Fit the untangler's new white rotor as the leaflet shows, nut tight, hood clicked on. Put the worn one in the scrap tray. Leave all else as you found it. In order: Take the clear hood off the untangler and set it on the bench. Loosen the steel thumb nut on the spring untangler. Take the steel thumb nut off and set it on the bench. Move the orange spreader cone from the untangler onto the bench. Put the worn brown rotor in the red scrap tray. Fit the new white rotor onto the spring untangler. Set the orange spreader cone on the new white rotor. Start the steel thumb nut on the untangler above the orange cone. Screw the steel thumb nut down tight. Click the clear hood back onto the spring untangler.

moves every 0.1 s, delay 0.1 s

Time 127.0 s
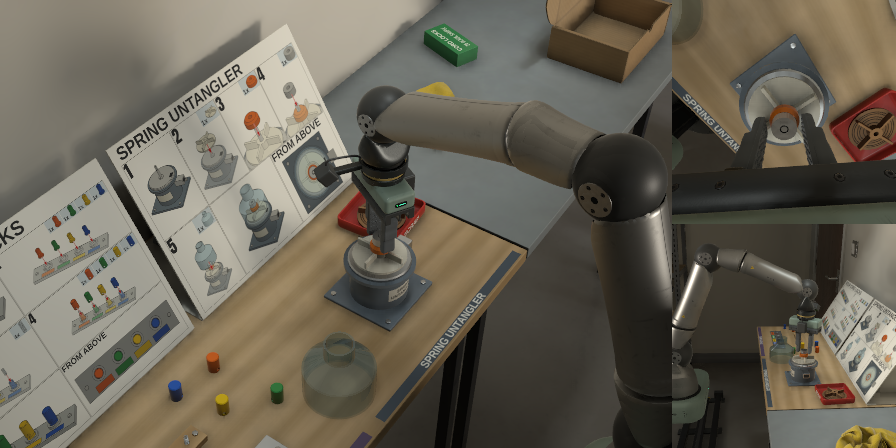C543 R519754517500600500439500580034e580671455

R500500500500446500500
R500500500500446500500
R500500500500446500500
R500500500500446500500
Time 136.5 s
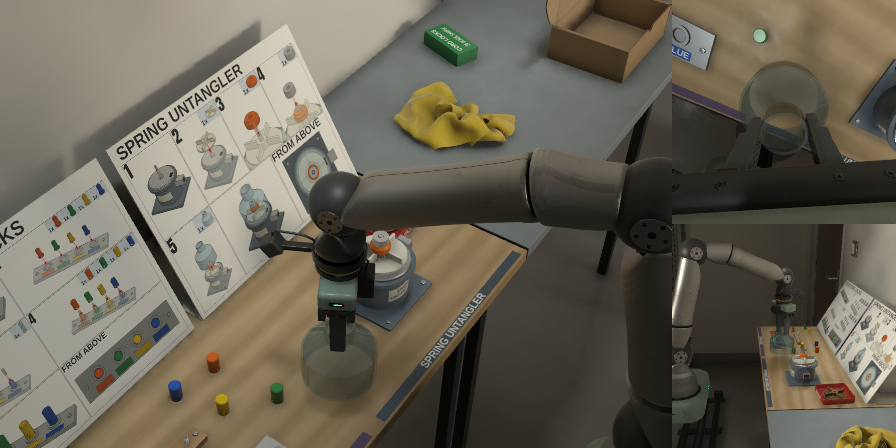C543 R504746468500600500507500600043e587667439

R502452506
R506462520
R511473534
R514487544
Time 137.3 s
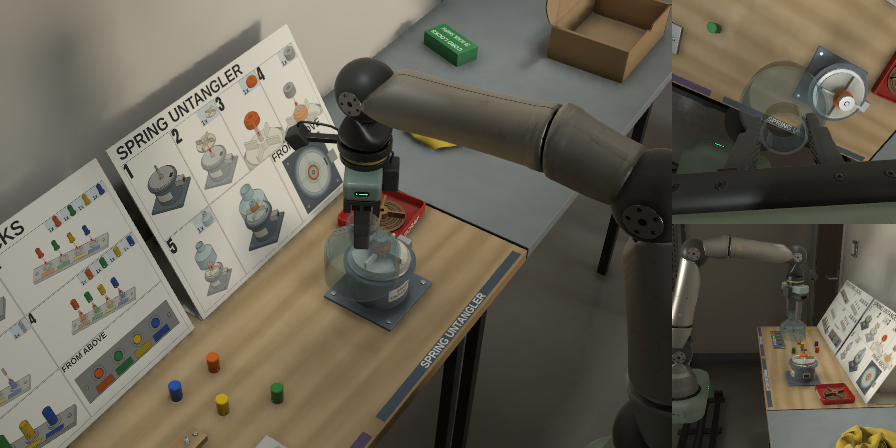C543 R513727498500600499507501600043e586667444

R515502548
R513513539
R509525529
R505528516
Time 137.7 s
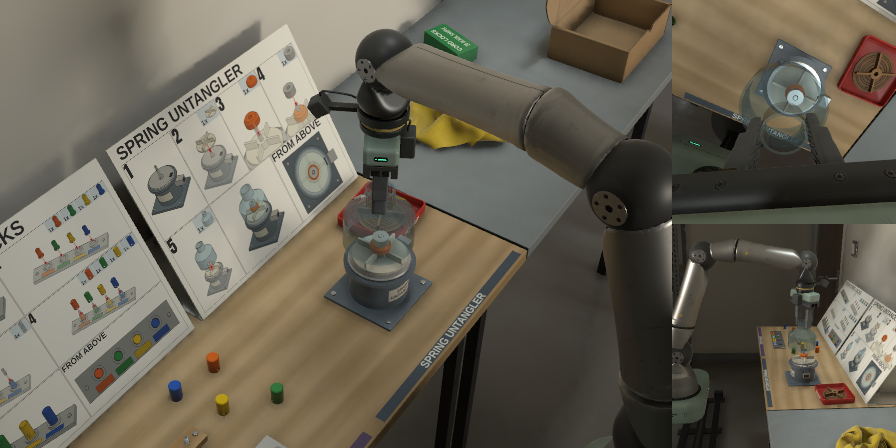C543 R519733516500600499507501600043e581669450

R502524505
R500514499
hold
hold
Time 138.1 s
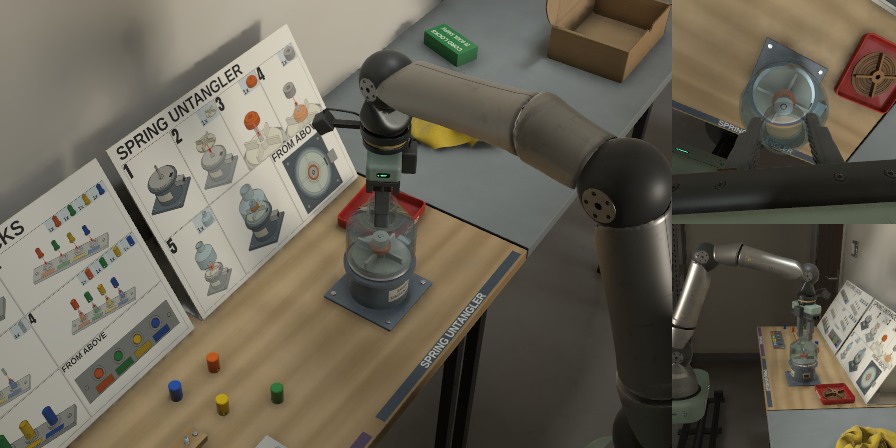C543 R519740517500600500507500600043e581670451

hold
R499504500
R499509500
R500511500
R500510500
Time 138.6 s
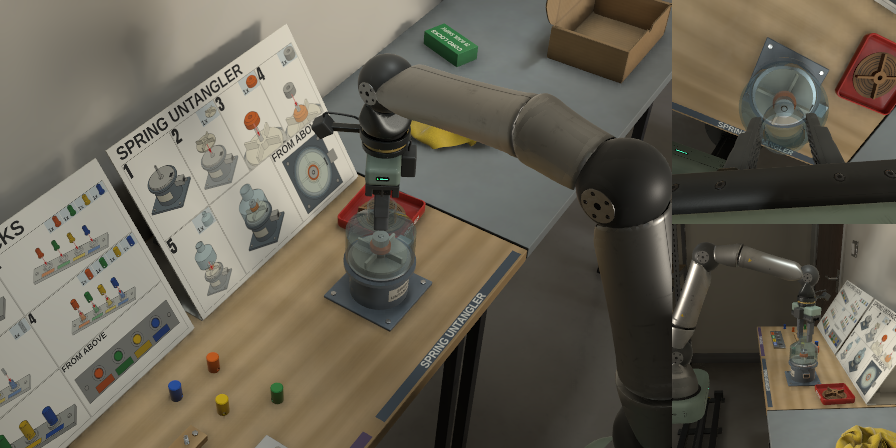C543 R519743517500600500507500600043e580670451

R500511500
R500513500
R500514500
hold
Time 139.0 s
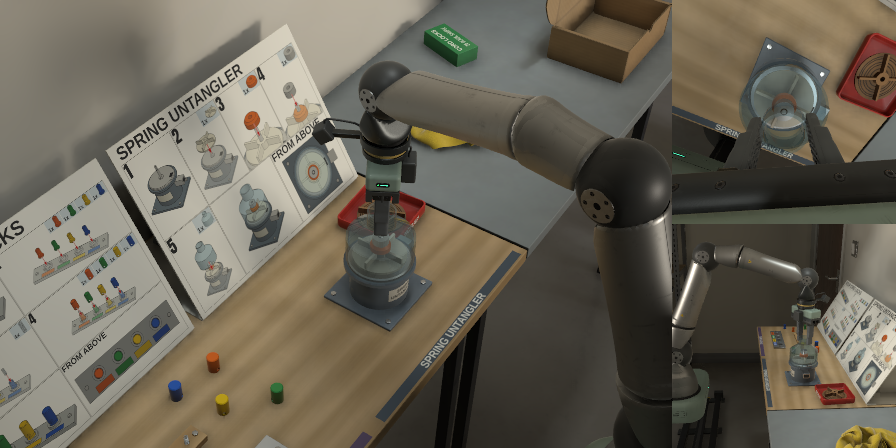C543 R519744517500600500507500600043e580670451

hold
R500509500
R500505500
R500501500
R500498500
R500497500
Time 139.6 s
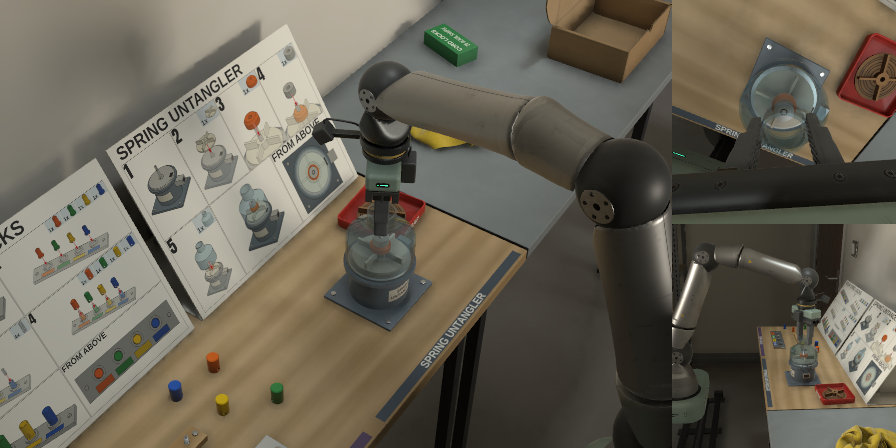C543 R519744517500600500507500600043e580670451

hold
hold
R500498500500500500523
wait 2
R500500500
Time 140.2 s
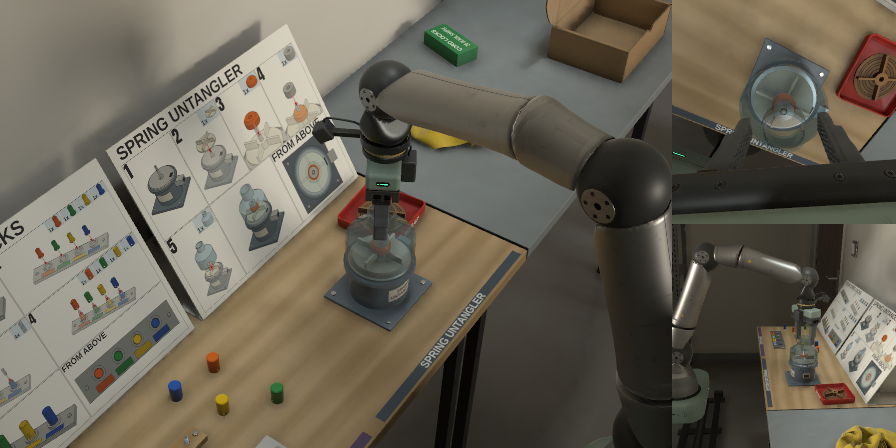C543 R519743517500600500507500600066e580670451

R500495500
R500486500
R500476500500500500524
R500466500
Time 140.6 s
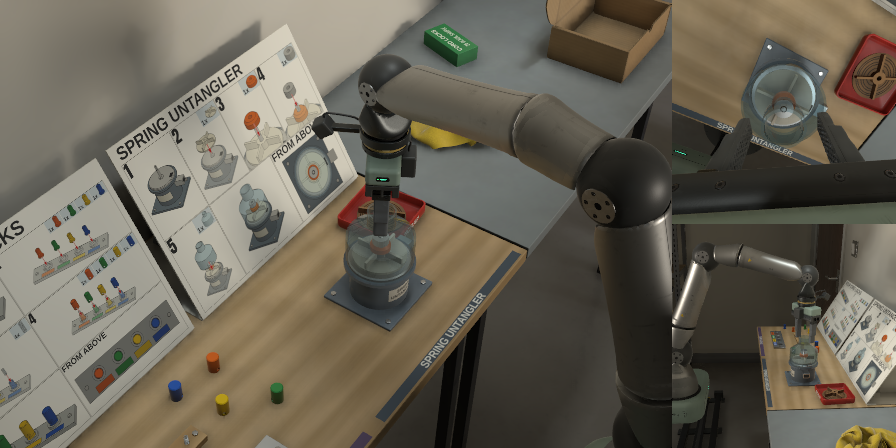C543 R519739517500600500507500600067e581670451

R500465500
R500472500
R500483500
hold
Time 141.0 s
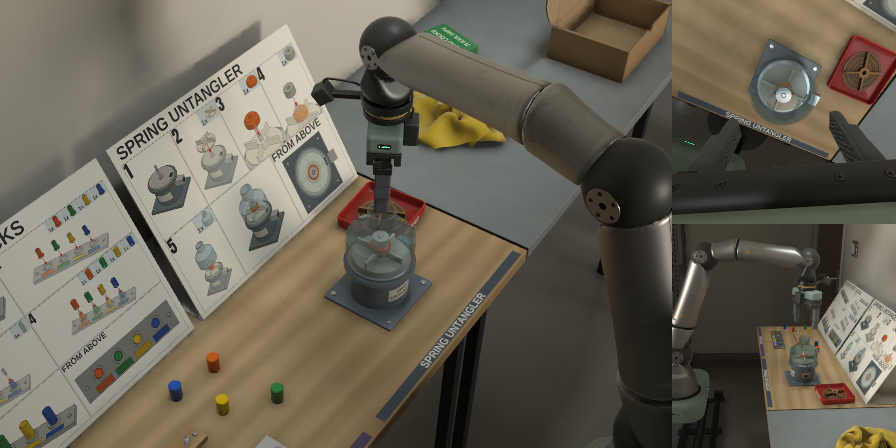C543 R519725517500600500507500600090e581669451

hold
hold
hold
hold
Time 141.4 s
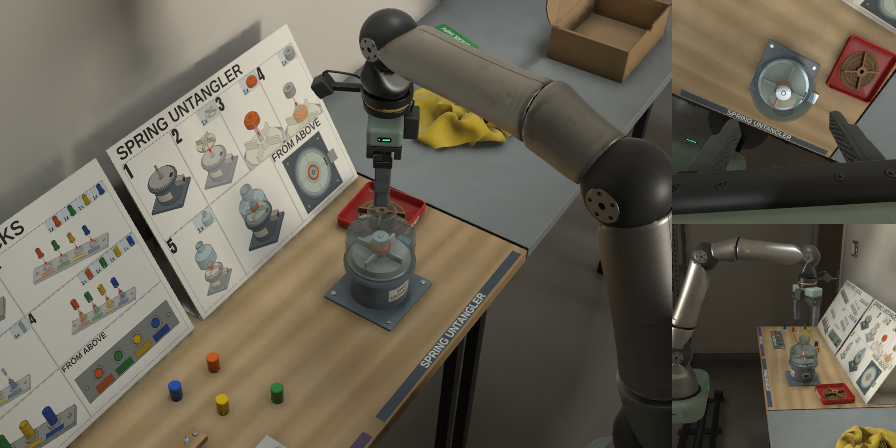C543 R519725517500600500507500600090e581670451

hold
hold
hold
hold
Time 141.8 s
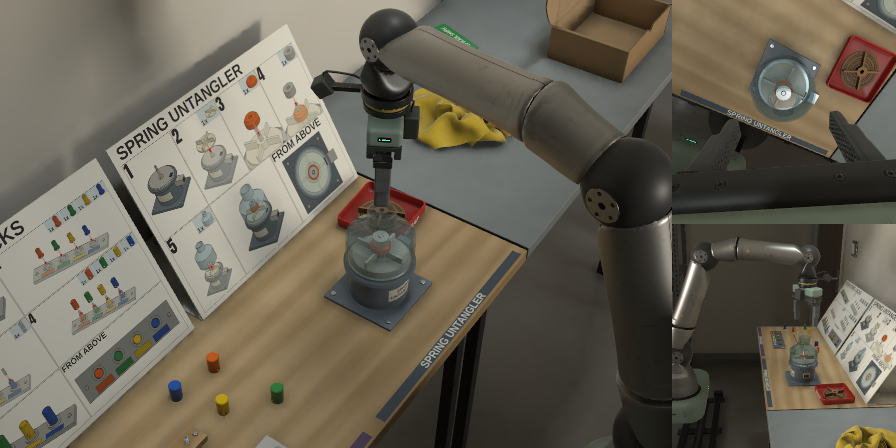C543 R519725517500600500507500600090e581670451

hold
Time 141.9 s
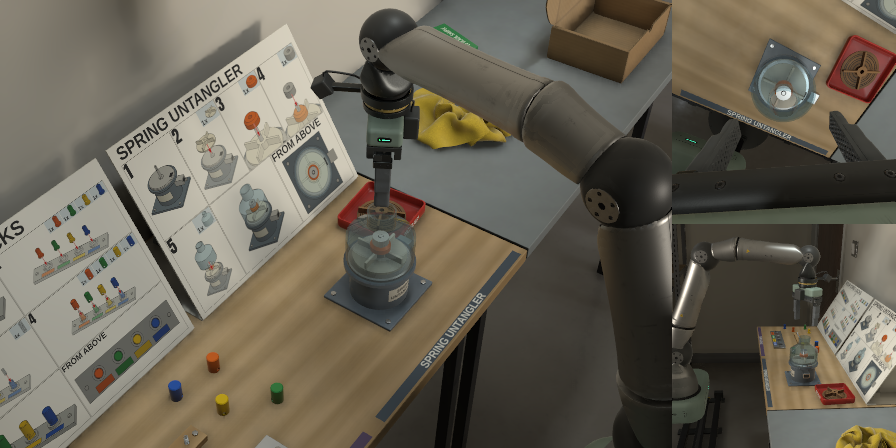C543 R519725517500600500507500600090e581670451

hold
hold
hold
hold
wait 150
done
